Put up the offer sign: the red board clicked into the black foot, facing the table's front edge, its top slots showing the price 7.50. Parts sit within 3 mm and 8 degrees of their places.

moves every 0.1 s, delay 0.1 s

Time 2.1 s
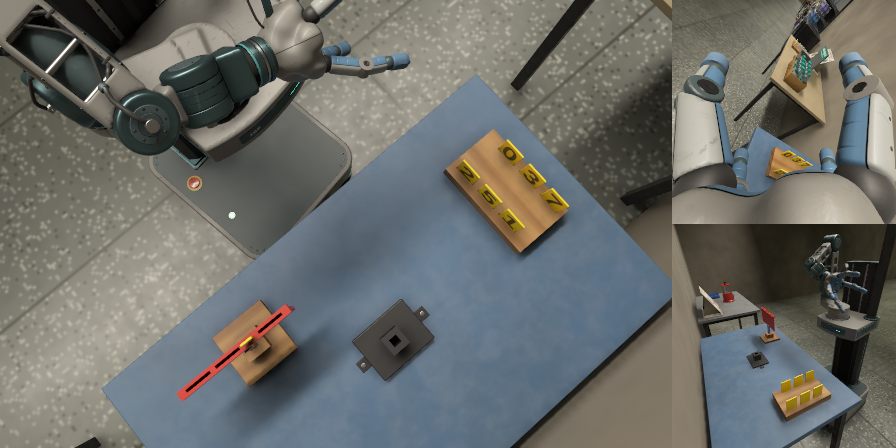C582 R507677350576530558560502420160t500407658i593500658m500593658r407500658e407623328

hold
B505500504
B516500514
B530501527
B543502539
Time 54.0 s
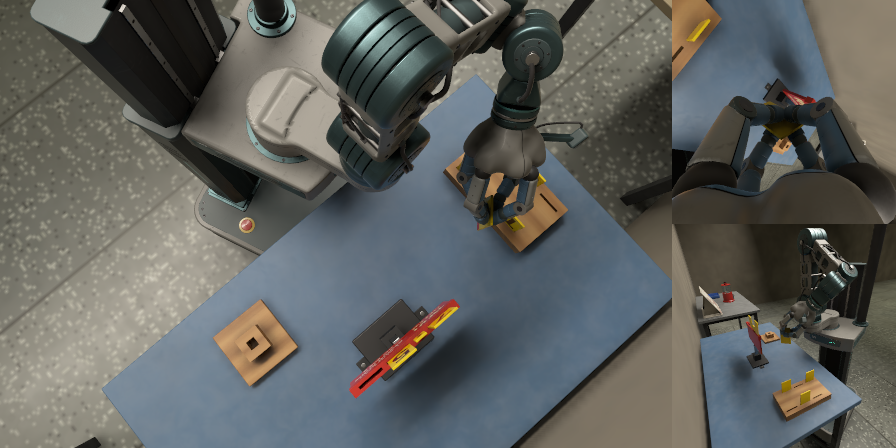C582 R556705281495575434427452451004t500488654i511500655m500512655r488500655e511623304

R472484463500512501500
R481489476500508501500
R490493485499505500500e494504500
R493495489499504500500e492506512
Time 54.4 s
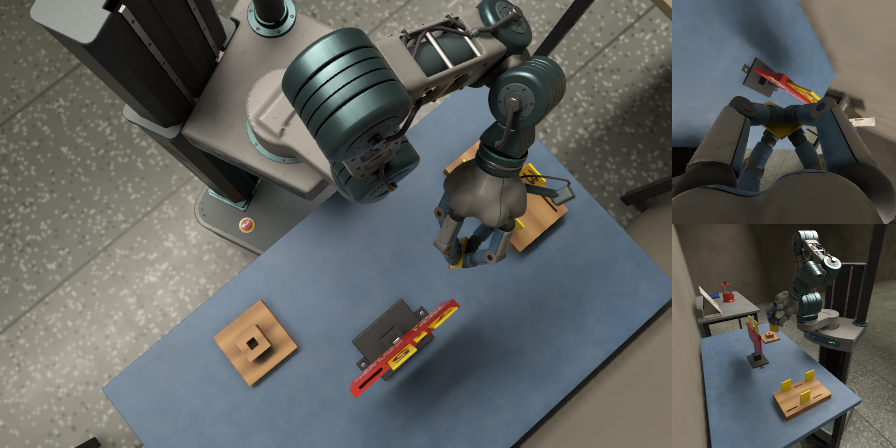C582 R544699266485575436420452463004t500488654i511500655m500512655r488500655e502624297

R492495491499503500500e490506520
R490495492499503500500e491504517
R490495491499503500500e494503511
R492496489500503500500e496502508
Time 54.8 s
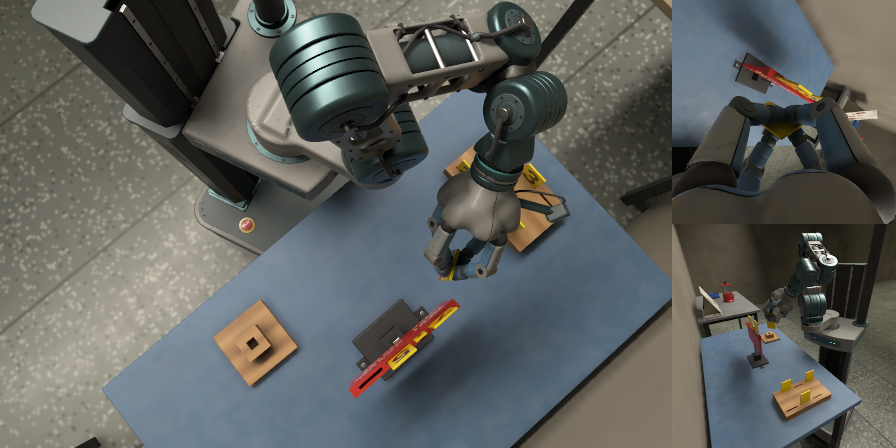C582 R540697261481575437418453468004t500488654i511500655m500512655r488500655e497627303

R487493484500506500500e494501507
R475488472500510500500e491501507
R467486462500513500500t500520487i465501472m501466473r533501474e492500510
R465488459500515499500e499499513
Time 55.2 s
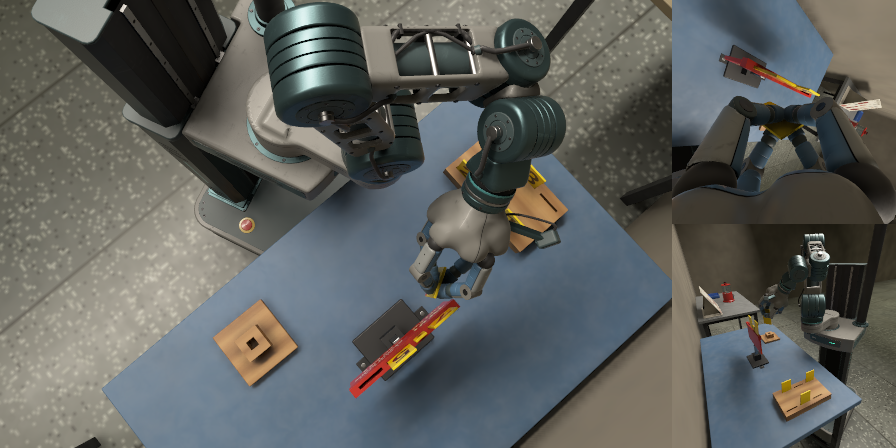C582 R533694254475576439415453475004t500488654i511500655m500512655r488500655e495627306

R466492459500516499500e508496512
R467498458500517499500e517495504
R472509457500517499500e523494488
R480522457500517499500
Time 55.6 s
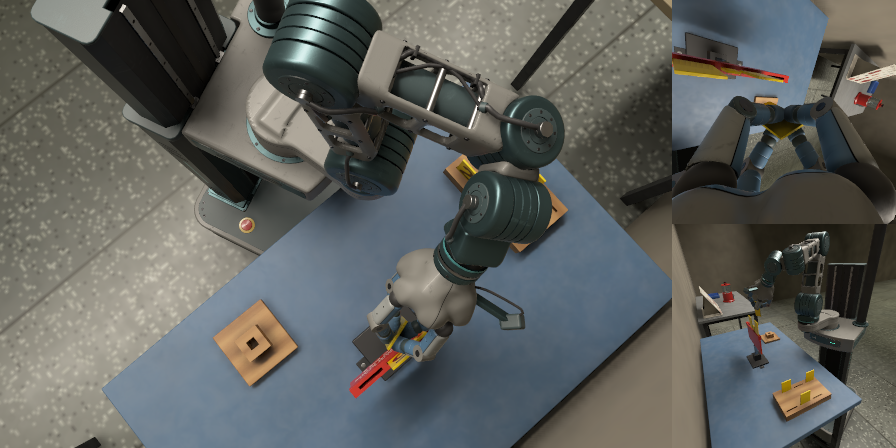C582 R518690236463577448411454496004t500488654i511500655m500512655r488500655e498626309

R489528463500515498500
R497529472500511498500
R501522484499507499500
R502511494
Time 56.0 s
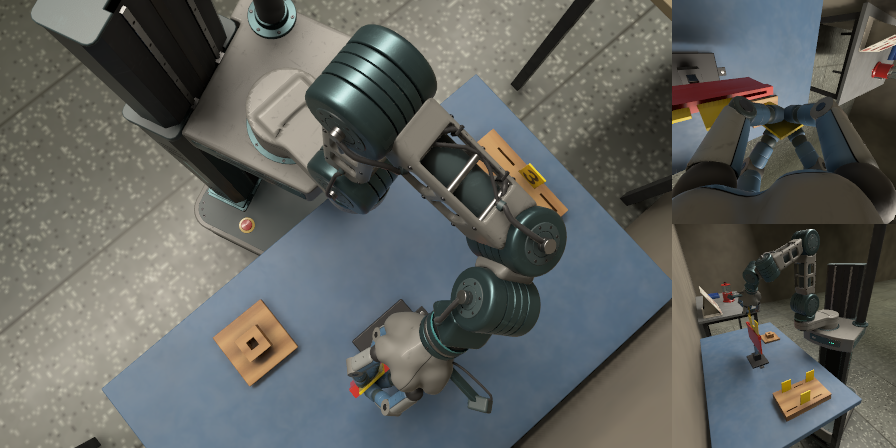C582 R512701221453578459412455515004t500488654i511500655m500512655r488500655e509624296

hold
Ri465501471m501466473r533501474
Ri465501471m501466473r533501474
Ri465501471m501466473r533501474
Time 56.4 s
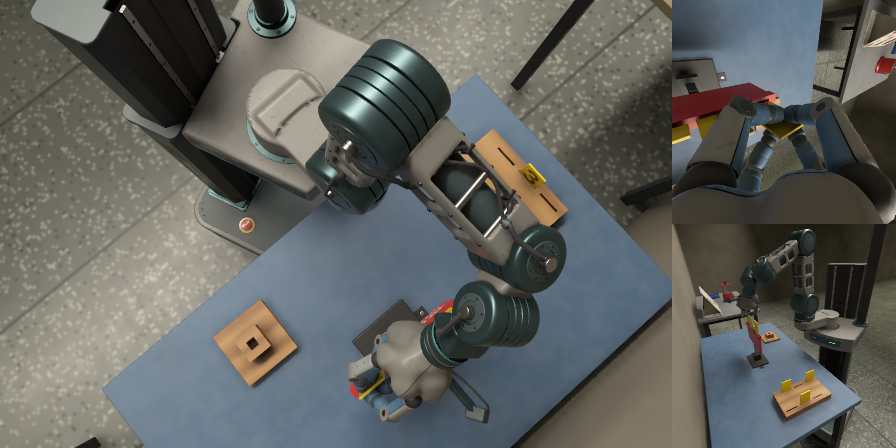C582 R512704219452578459412456518004t500488654i511500655m500512655r488500655e511624294

Ri465501471m501466473r533501474
Ri465501471m501466473r533501474
R501500499i465501471m501466473r533501474
Ri465501471m501466473r533501474
Ri465501471m501466473r533501474
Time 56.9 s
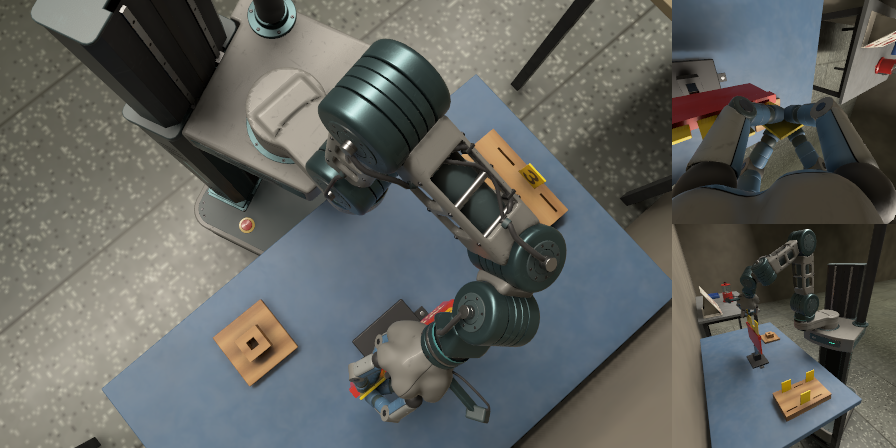C582 R513704219452578459412456518004t500488654i511500655m500512655r488500655e511624294

Ri465501471m501466473r533501474
Ri465501471m502466473r533501474
R499502500501500499500i465501471m502466473r533501474
R497504500i465501471m502466473r533501474
R497504500501500499500t501520488i465501472m502466473r533501475
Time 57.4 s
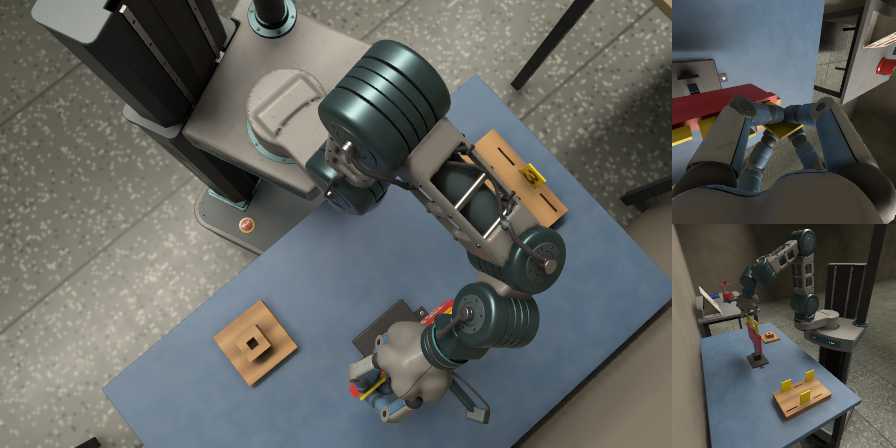C582 R513704219453578459412456517004t500488654i511500655m500512655r488500655e511624294

R499504500i465501472m502466473r533501475
R500503500i465501472m502466473r533501475
R499502499i465501471m502466473r533501474
R499501499i465501471m502466473r533501474
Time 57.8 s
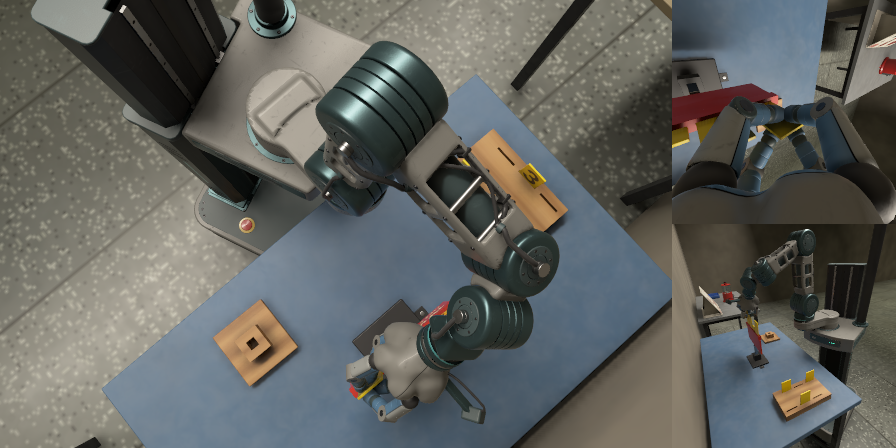C582 R512706219453579460412457517004t500488655i511500655m500512655r488500655e511624294

R499501499i465501471m502466473r533501474
R501502501498500502500i465501471m502466473r533501474
R502503502496500505500i465501471m502466473r533501474
R504504503495500506500i465501471m502466473r533501474
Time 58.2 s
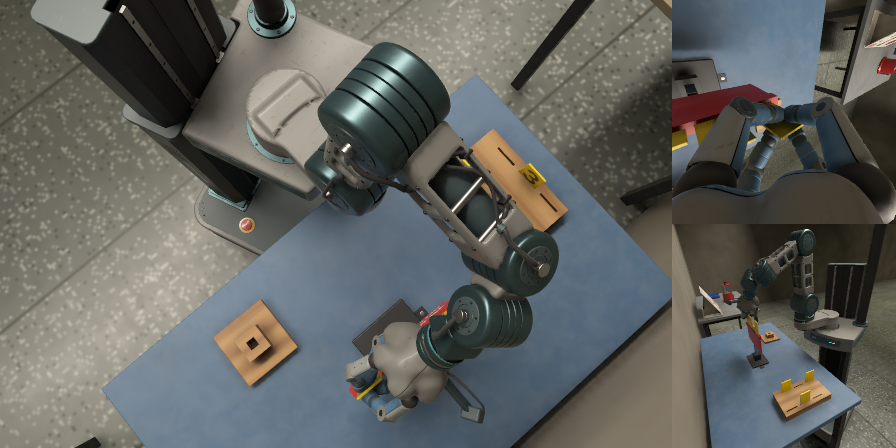C582 R512707219451576458413454518004t500488655i511500655m500512655r488500655e513624293

R503504502496500505500i465501471m502466473r533501474
R502504501i465501471m502466473r533501474
R501504501499500501500i465501471m502466473r533501474
R501502500i465501471m502466473r533501474
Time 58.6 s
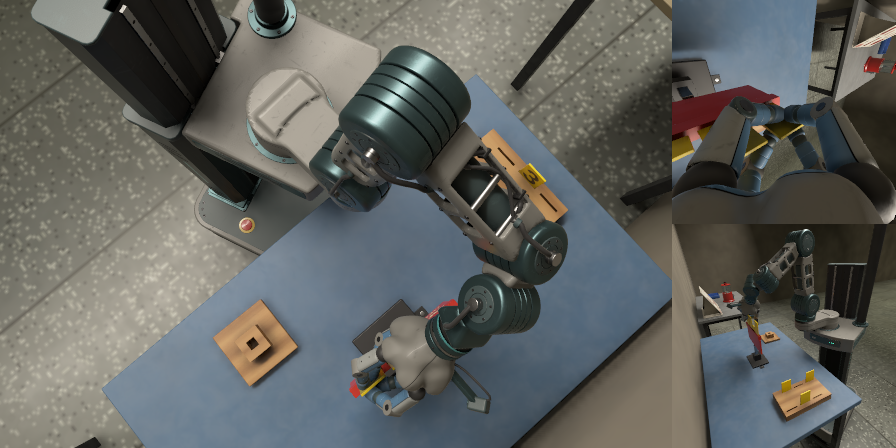C582 R513708219448572455415451520004t500488655i511500655m500512655r488500655e516625293

Ri465501471m502466473r533501474
Ri465501471m502466473r533501474
R500500500i465501471m502466473r533501474
Rt500516490i470501478m502472479r527501480
Rt500506497i488501493m501488493r511501494
Rt500499500i501500500m500501500r499500500
Rt500497500i503500500m500503500r497500500
Rt500496500i504500500m500504500r496500500
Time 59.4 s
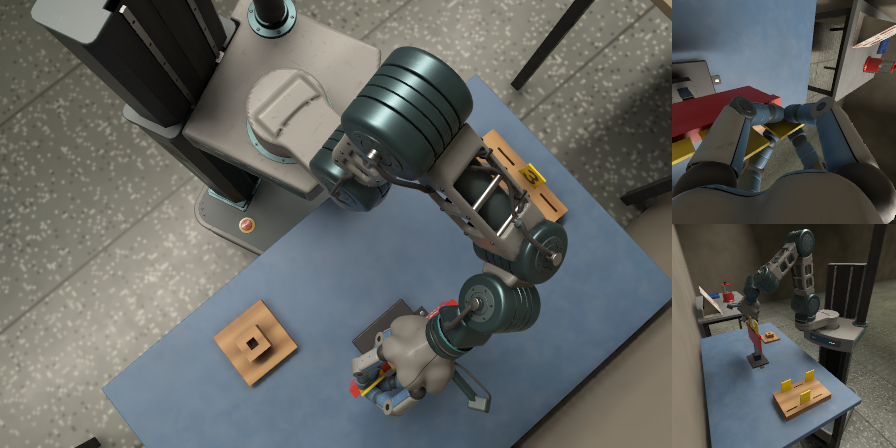C582 R513708219448572455415451520008t500487655i513500656m500513655r487500655e516625293

Rt500483501i517500501m500517501r483500501
Rt500480501i520500500m500520501r480500501
Rt500487501i515500501m500514501r486500501
Rt500496501i506500501m500505501r495500501
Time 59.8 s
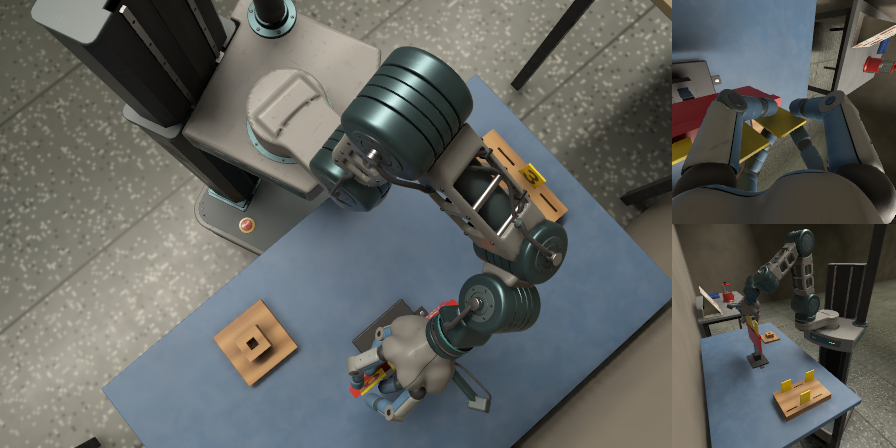C582 R513708219448572455415451520042t500469656i530500656m500530656r470500656e516625293

hold
hold
Ri499500500
R499499499
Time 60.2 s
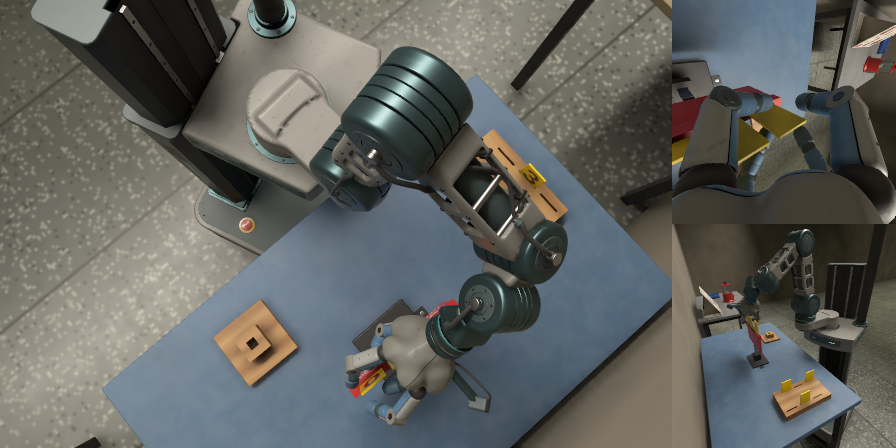C582 R513708219448572455415451520045t500468657i533500657m500532657r468500657e516625293

R494491495
R488481490
R481472486
R477467486500499500500
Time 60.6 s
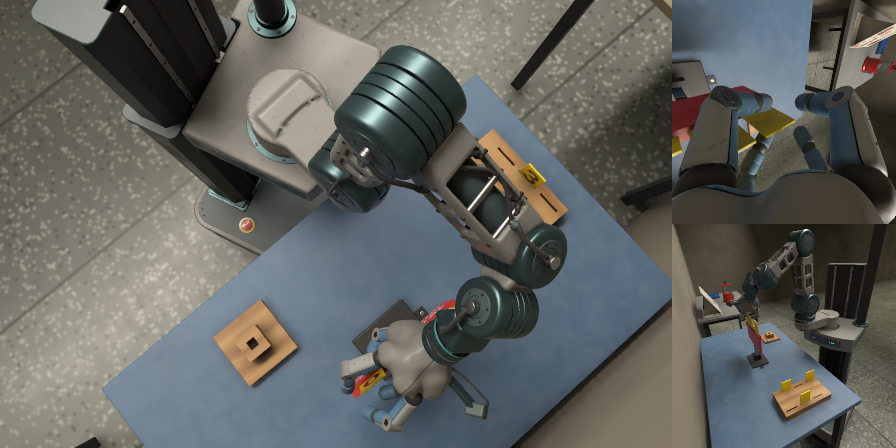C582 R511704217448572455415451520045t500468657i532500657m500532657r468500657e514625293

R478468503500496500500
R479471523500493500500
R474476533500492501500
R466483531500491501500e452513540
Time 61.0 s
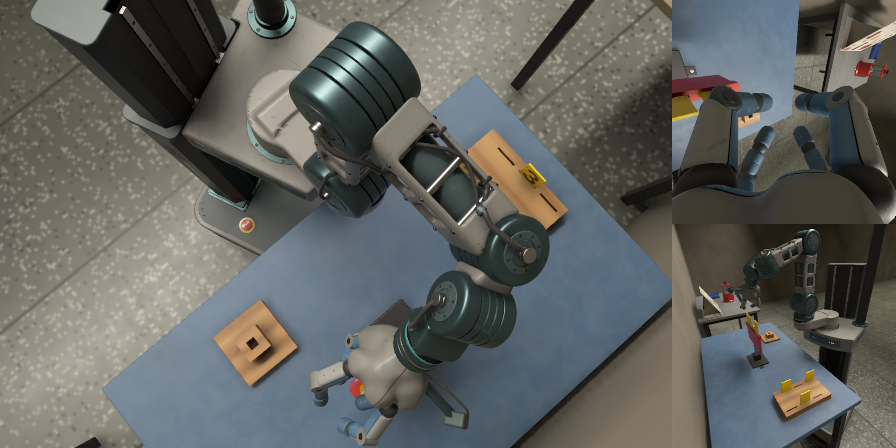C582 R501691218451573452414452515045t500468657i532500657m500532657r468500657e502624301

R460490525500491500500e453520542
R457494521500491500500e463525544
R463498516500493501500
R471501511501495501500
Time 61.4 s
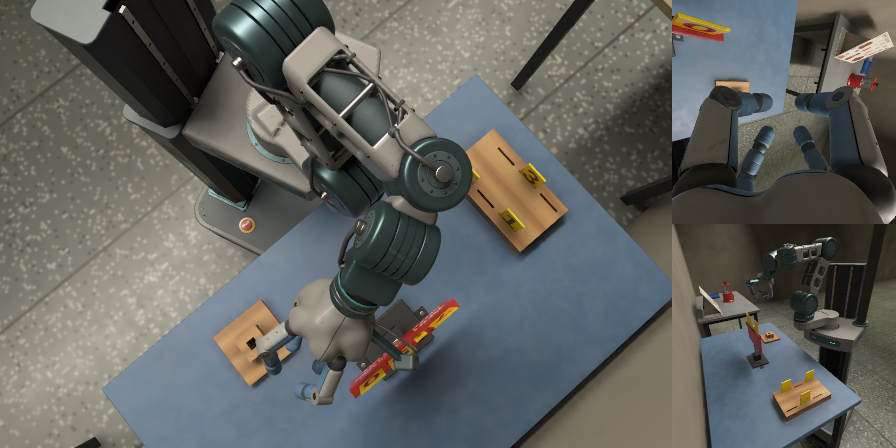C582 R483685230459572444413451502045t500468657i532500657m500532657r468500657e479635324

R480504506e502514525
R488506504500499500500e523508528
R496504503e521504519
Re508501507
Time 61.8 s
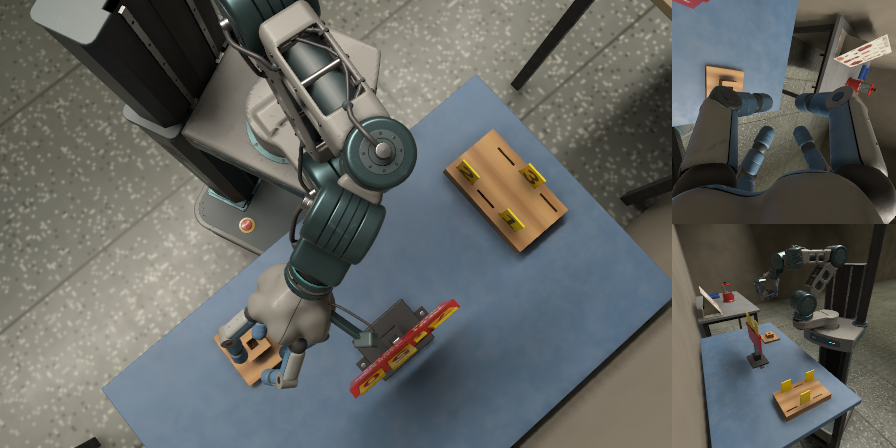C582 R475687233461572443413451498045t500468657i532500657m500532657r468500657e484640334

R499500499
hold
hold
hold
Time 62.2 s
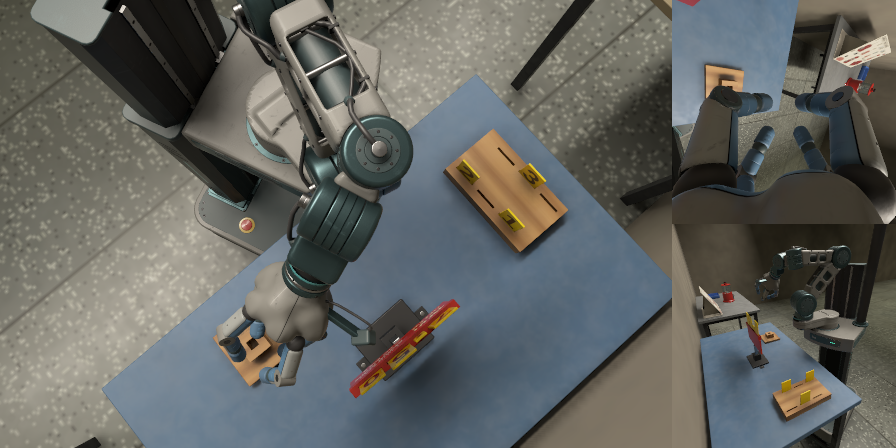C582 R475687233461572443413451498045t500468657i532500657m500532657r468500657e484640334

hold
hold
hold
hold
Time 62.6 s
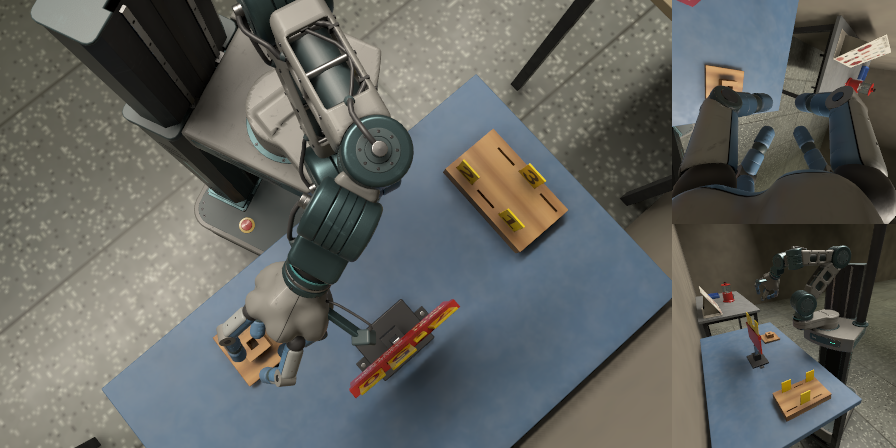C582 R475687233461572443413451498045t500468657i532500657m500532657r468500657e484640334

hold
hold
hold
hold
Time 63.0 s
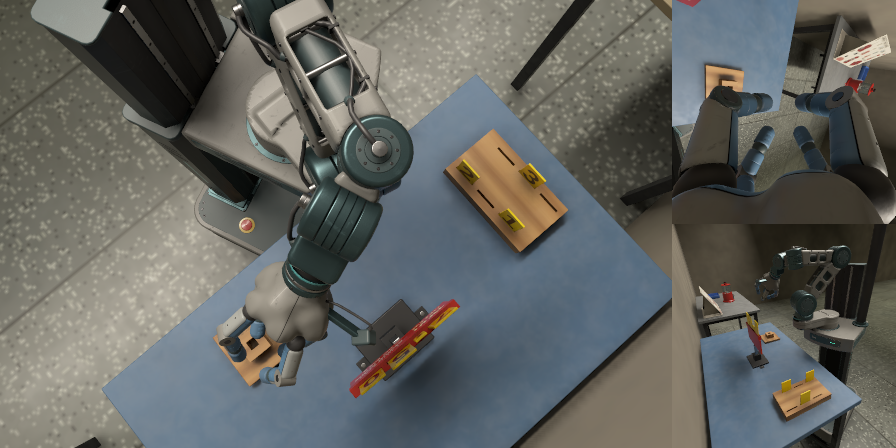C582 R475687233461572443413451498045t500468657i532500657m500532657r468500657e484640334

done
